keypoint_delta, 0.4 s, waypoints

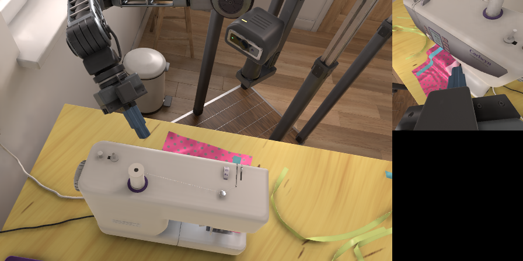R -53 556 356, 52 64 -57, -74 0 -68, 0. Camera 1582, 10 83 55, 99 -12 0

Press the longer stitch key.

R517506496504500503497500496
